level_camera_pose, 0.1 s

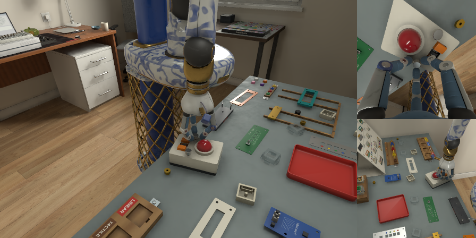R 45 411 531, 0 100 1, -94 -1 34, 22, tips 0 -19 147, 16 9 147, -17 9 147. Base. Camera 480, -1 56 83, 100 2 0
R511603383500600501406499534022t500500500i500500500m500500500 B500500500

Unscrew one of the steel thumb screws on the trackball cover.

R511603383500600501406499534013t500505500i495498500m505498500
